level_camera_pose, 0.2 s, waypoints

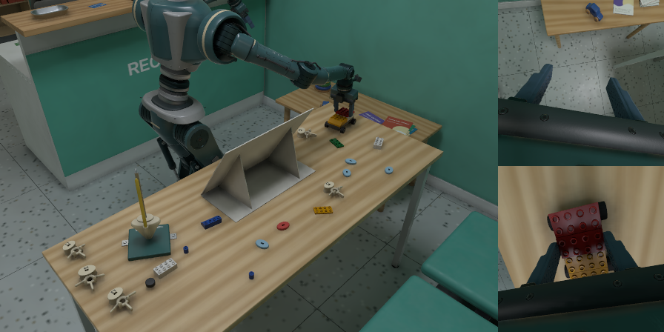R 427 939 1687, 12 98 13, 77 -1 -64, 63. L -1 701 2180, 50 85 19, 37 -1 -93, 78. Base. Camera 1006, 0 59 80, 100 0 0
R607735672512598513577499436063 L500675795550585519537499407078 B500500500

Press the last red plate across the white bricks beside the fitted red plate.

R606741671511599512577499436053 L500675795549585519537499407078
